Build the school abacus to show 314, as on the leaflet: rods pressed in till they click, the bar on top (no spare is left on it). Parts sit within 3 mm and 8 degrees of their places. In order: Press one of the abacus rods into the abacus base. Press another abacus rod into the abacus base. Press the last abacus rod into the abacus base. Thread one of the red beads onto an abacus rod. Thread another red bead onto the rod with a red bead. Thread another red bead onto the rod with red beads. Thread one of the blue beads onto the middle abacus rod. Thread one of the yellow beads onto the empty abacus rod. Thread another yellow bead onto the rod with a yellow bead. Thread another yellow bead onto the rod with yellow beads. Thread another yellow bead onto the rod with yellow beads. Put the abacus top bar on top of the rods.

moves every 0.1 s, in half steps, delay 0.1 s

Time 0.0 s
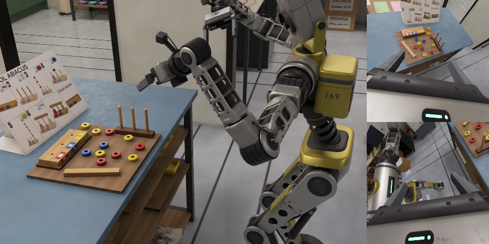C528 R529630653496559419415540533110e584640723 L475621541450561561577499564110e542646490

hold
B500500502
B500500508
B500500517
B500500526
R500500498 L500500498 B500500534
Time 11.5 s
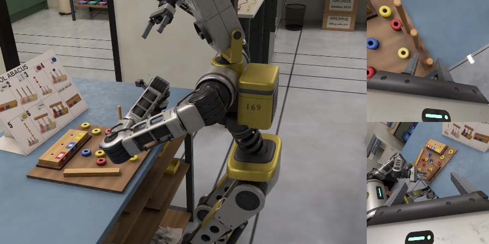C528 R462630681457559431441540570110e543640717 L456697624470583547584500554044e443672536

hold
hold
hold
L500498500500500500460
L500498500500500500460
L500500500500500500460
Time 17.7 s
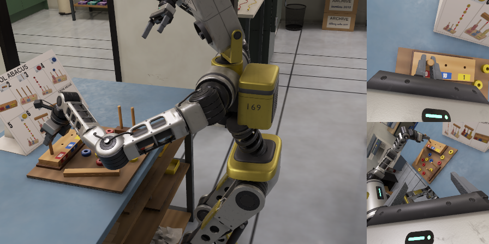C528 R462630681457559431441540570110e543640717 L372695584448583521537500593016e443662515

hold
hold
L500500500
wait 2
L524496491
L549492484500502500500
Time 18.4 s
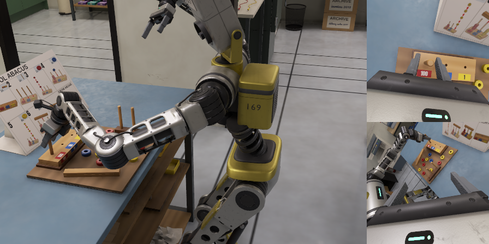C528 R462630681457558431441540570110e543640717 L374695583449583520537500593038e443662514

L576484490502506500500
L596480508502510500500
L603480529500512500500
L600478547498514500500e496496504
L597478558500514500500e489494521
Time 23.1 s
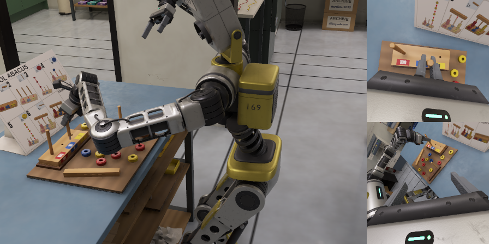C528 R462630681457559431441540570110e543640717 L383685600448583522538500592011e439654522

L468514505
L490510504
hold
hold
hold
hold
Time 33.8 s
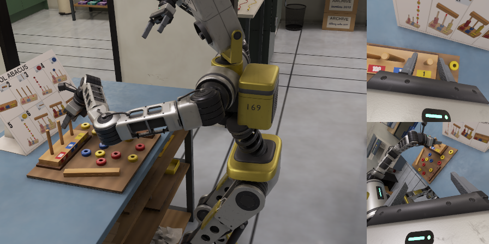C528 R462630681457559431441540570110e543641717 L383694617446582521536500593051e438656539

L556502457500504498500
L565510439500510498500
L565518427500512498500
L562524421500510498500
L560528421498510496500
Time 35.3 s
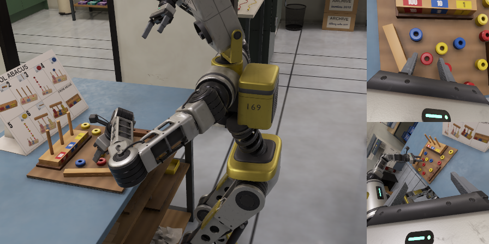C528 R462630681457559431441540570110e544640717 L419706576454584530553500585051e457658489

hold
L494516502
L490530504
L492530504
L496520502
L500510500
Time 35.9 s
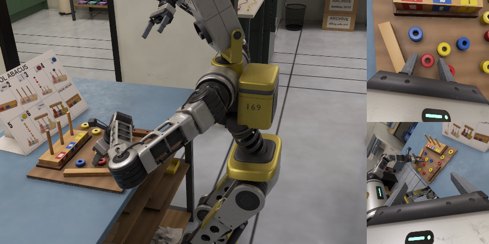C528 R462630681457559431441540570110e544640717 L418711577454584529553500585051e457661490

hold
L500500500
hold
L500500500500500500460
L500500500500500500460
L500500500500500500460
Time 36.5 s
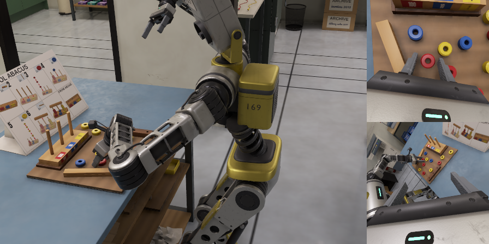C528 R462630681457559431441540570110e544640717 L418712577454584529553500585046e457661490

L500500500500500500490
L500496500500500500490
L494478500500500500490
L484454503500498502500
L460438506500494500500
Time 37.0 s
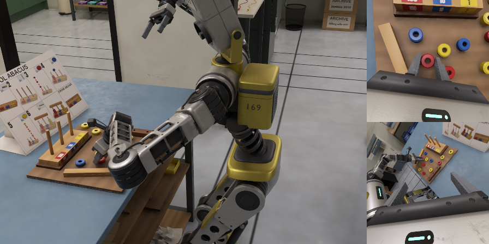C528 R462630681457559431441540570110e544640717 L417708577453583529553500585034e456660490

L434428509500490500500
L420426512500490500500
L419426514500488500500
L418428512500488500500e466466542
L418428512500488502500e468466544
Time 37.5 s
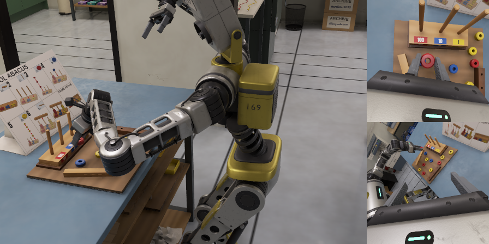C528 R462630681457559431441540570110e544640717 L396687580451584524544500590034e447653499

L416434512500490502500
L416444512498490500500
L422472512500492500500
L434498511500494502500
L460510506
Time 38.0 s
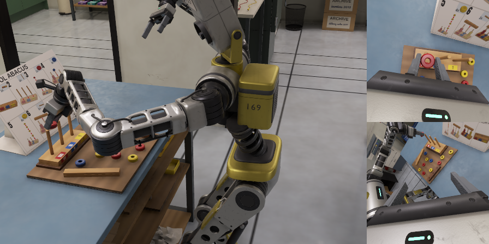C528 R462630681457559431441540570110e543640717 L375677583450584520537500593034e440647513

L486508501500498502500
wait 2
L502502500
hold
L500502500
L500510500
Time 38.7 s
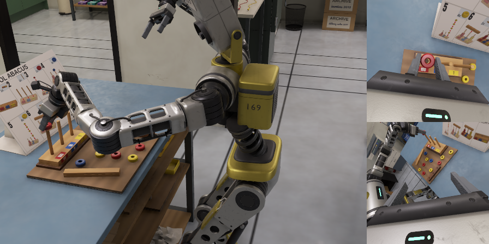C528 R462630681457559431441540570110e543640717 L373678583449583520536500593034e440648513

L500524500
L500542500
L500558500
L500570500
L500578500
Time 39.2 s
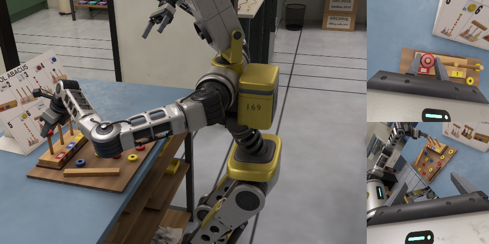C528 R462630681457559431441540570110e543640717 L373686583449584520536500593034e441652513

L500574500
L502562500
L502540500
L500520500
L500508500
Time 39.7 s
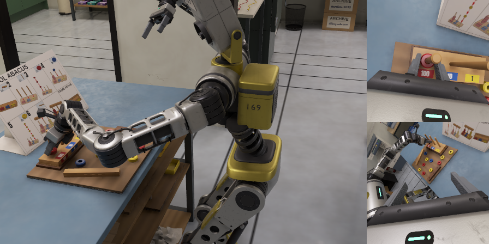C528 R462630681457559431441540570110e543640717 L373703583449583520536500593034e443659513

hold
hold
L500500500500500500517
hold
hold
hold
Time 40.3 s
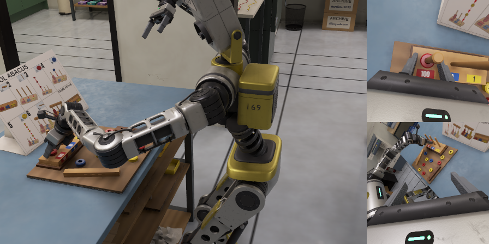C528 R462630681457559431441540570110e543640717 L373704583449583520536500593051e443659513

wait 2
L516484495
L536470490
L564468489500502500500
L588480494500506498500
L602498503500506498500
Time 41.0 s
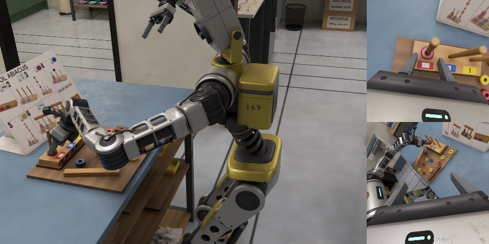C528 R462630681457558431441540570110e543640717 L381699582448583520537500593051e444658507

L607512509500504498500e515502473
L609520513498504498500
L607518513500506500500
L607520513500506498500
L605518511500506498500
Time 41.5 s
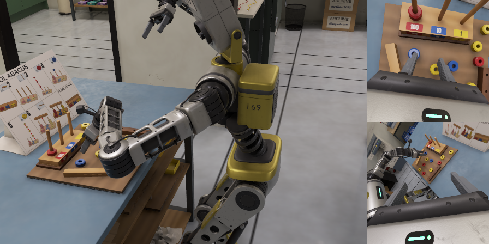C528 R462630681457558431441540570110e543640717 L409701584450583523541500591051e449660500

L591516510
L570514509500504500500
L538512506
L512510501
L502506500
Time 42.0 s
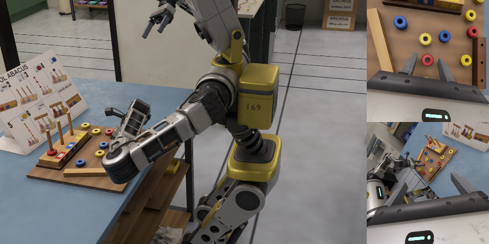C528 R462630681457559431441540570110e543640717 L430705586451583525545500589051e450664501

hold
hold
L496514504
L492528506e500506504
L494528504
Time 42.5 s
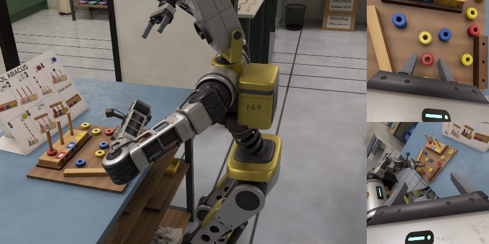C528 R462630681457559431441540570110e543640717 L430707586451584525545500589051e450665501

L498520502
L500512500
hold
hold
L500500500500500500460
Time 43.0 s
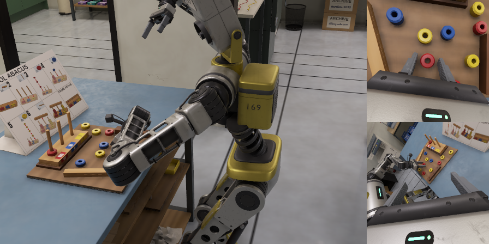C528 R462630681457559431441540570110e544640717 L430712587451584525545500589051e451667501

L500500500500500500460
L500500500500500500460
hold
L500496500
L494478498
L484458499
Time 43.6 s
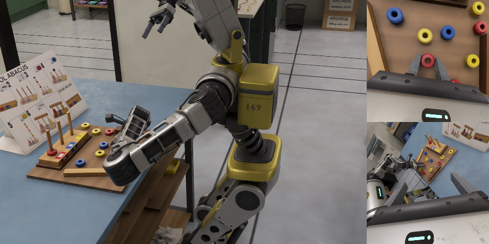C528 R462630681457559431441540570110e544640717 L430712587451584525545500589035e451667502

L458444498498498500500
L430438495498494500500
L416438496
L412440494500496500500
L412440494500496500500
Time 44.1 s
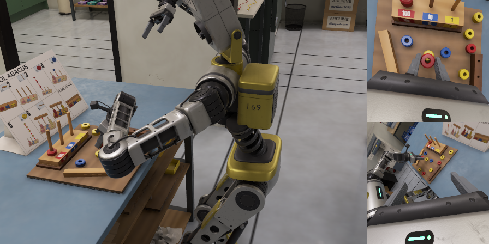C528 R462630681457558431441540570110e544640717 L416697586451584523543500591035e448659502

L412440494502494500500e485466515
L412442494
L412442494500496502500
L410448494500496502500
L412458496500496502500
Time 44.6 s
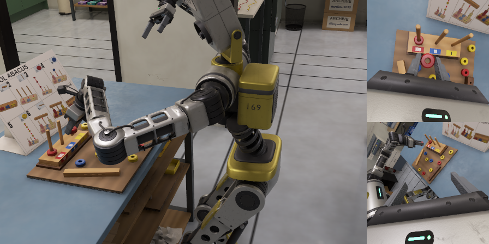C528 R462630681457559431441540570110e544640717 L392681584450584521539500592035e443651507

L422482496500496502500
L436502495
L462512496
L488510499
hold
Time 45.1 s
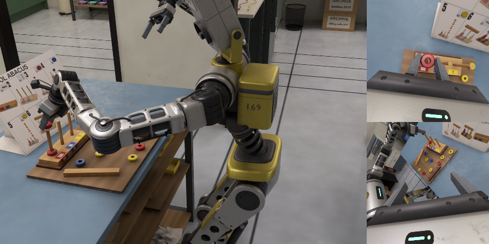C528 R462630681457559431441540570110e544640717 L373677583449584520537500593035e440648514

hold
hold
L500512500
L502526500
L502552500
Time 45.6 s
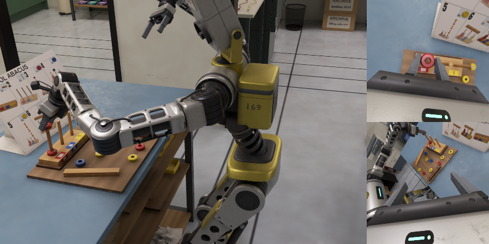C528 R462630681457559431441540570110e544640717 L373678583449584520537500593035e440649514

L500574500
L500586500
L500582500
L500554500
L500524500
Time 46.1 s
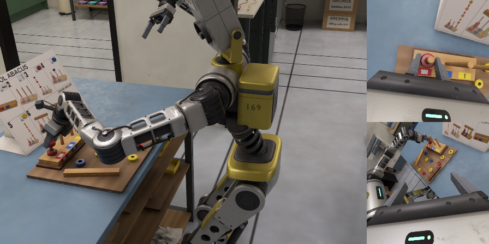C528 R462630681457559431441540570110e544640717 L373697583449584520536500593035e442657513

L500506500
hold
hold
L500500500500500498516
hold
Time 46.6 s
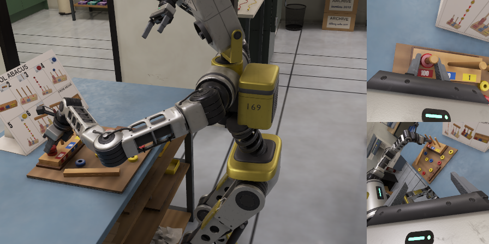C528 R462630681457559431441540570110e544640717 L373700583449583520536500593035e442658513

L500500500
hold
hold
hold
L508482496
L520460493500498502500
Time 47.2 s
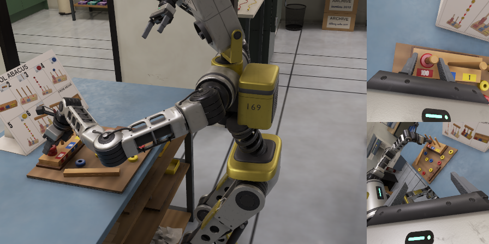C528 R462630681457559431441540570110e544640717 L374700583450584520537500593051e442658513

L536438496500496502500
L548436508500496502500
L556466533500496502500
L561502559500494500500e489502531
L563524573500494500500e486510547
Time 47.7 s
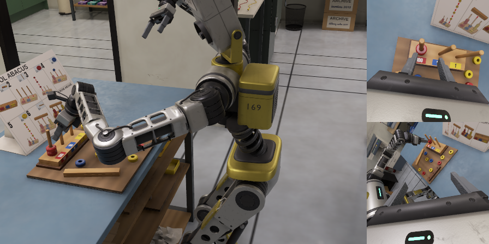C528 R462630681457559431441540570110e543640717 L385688587447583518533500594051e442655510

L562530575500494502500
L562532575500494502500
L560530575500494502500
L560530575502494502500
L562532575502494502500
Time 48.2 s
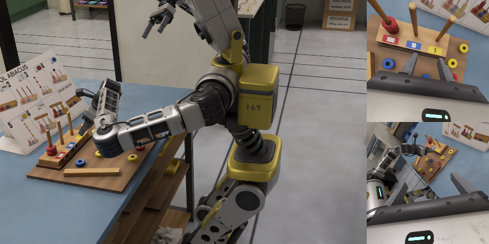C528 R462630681457559431441540570110e543641717 L402696608445582516527500596051e439659526

L562530575500496502500
L557530573500496502500
L549526562500496502500
L538520548500496502500
L523514527
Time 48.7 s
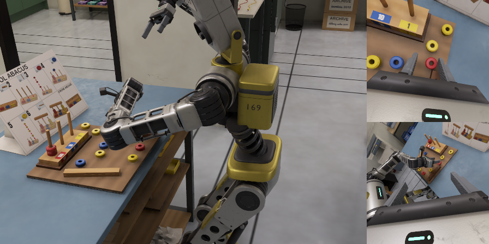C528 R462630681457559431441540570110e543641717 L417704626442581513523500597051e441665546

L508510508
hold
L498502498
hold
hold
L494514502
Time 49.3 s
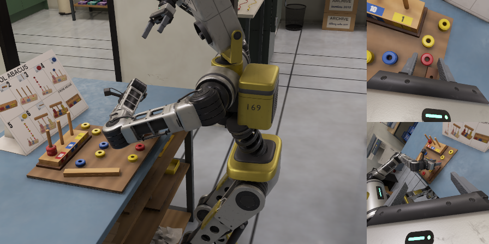C528 R462630681457559431441540570110e543641717 L419706628442580513522500597051e442667550

L490528502
L494530502
L498520500
L500510500
L500504500
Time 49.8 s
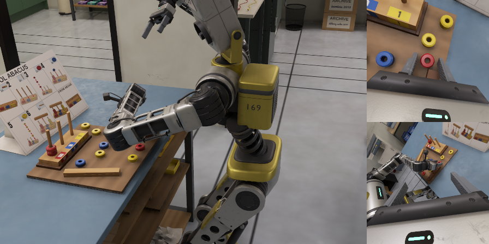C528 R462630681457559431441540570110e543641717 L417711629442580513522500597051e443669550

hold
L500500500
L500500500500500500460
L500500500500500500460
L500500500500500500465
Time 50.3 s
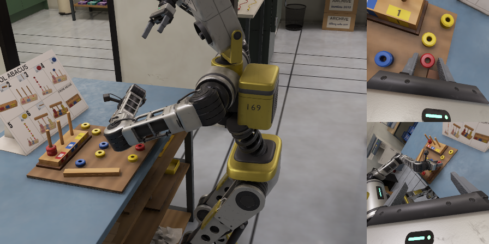C528 R462630681457559431441540570110e543641717 L417712629442580513522500597035e443669549

hold
L500496500
L496478496
L489460488
L471448471500502500500
L454442454500506500500
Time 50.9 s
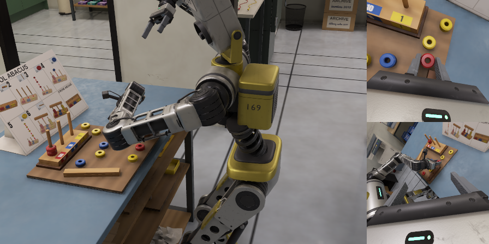C528 R462630681457558431441540570110e543641717 L416707627442580513522500597035e442667548

L445442442500506500500
L441444441500506500500
L441446439500506500500
L441446439500506500500
L439446439500506500500
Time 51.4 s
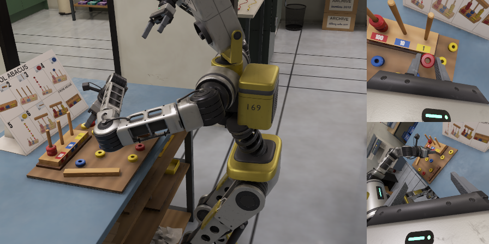C528 R462630681457558431441540570110e543641717 L400691611443580517528500596035e438657529

L439446439500506500500
L441446439500504500500
L441450439500504500500
L439466437500506500500e506474460
L439484439500506500500
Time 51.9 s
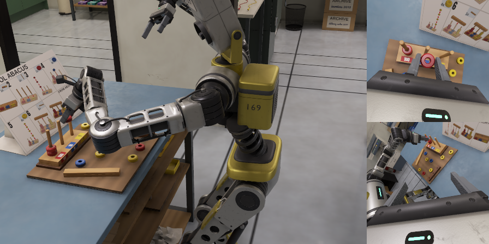C528 R462630681457558431441540570110e543641717 L386677596444581519533500594035e439651519

L447500444
L458510456500502500500
L477512475
L494508492
L500504500
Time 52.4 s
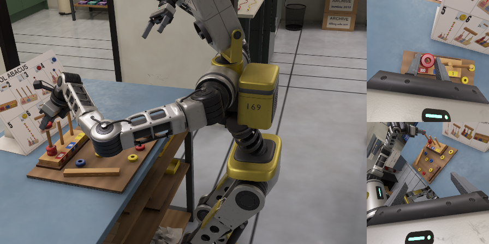C528 R462630681457559431441540570110e544640717 L373677583445581521536500593035e441650512

hold
hold
L500510500
L500524500
L500544500
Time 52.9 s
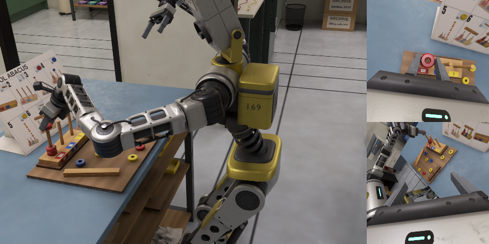C528 R462630681457559431441540570110e544640717 L373678583445581521536500593035e441650512

L500560500
L500568500
L500564500
L500542500
L500522500
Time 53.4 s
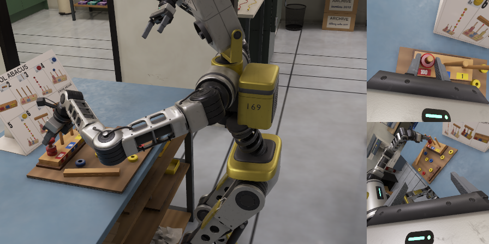C528 R462630681457559431441540570110e544640717 L373693583445581521536500593035e443657511

hold
hold
hold
L500500500500500500516
hold
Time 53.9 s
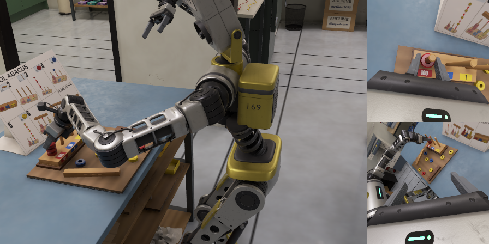C528 R462630681457559431441540570110e544640717 L373696583445581521536500593035e443658511

hold
hold
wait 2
L520488493
L543476486500502500500
L570480491
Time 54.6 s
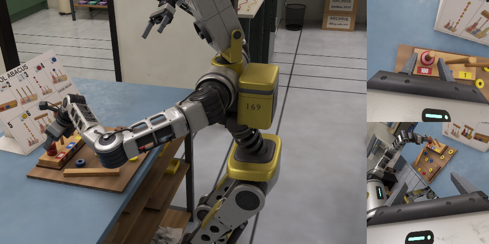C528 R462630681457559431441540570110e544640717 L376695582445581521536500593051e443658510

L588498504500504498500
L587528526500506498500
L576552543
L562558547498504498500
L548546538e497522520
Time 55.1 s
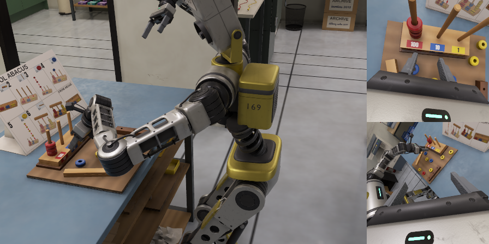C528 R462630681457559431441540570110e544640717 L397700588446581523539500592051e447661505

L529530521500502498500e499512512
L510516508e500504504
hold
hold
hold
L497498486
